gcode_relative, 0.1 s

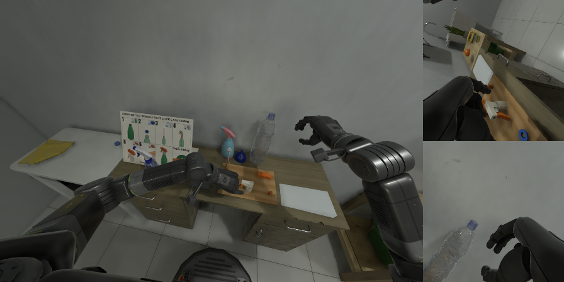R 493 -264 352, 57 10 -82, 80 14 58, 28, tips 15 25 124, 24 68 126, 6 68 125, -10 40 66, -22 39 60. L 375 -28 129, 41 -12 -90, 28 96 0, 71, tips 15 12 123, 15 -106 124, 6 -43 75, -10 -40 66, -21 -39 59. Base. Head 7 44. Camera 78 9 688, 71 9 -70, 12 -99 0

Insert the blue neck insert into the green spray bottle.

T1 G91 G1 X0.0 Y0.0 Z0.0 A0.0 B0.0 C0.0 S38.9
T1 M100 (thumb) 0.0 -7.0 2.0
T1 M100 (index) 0.4 9.2 1.9
T1 M100 (middle) 0.0 4.2 1.0
T1 M100 (ring) 0.0 -1.0 2.9
T1 M100 (little) -0.1 0.2 1.2
T2 G91 G1 X0.0 Y0.0 Z0.0 A0.0 B0.0 C0.0 S71.6
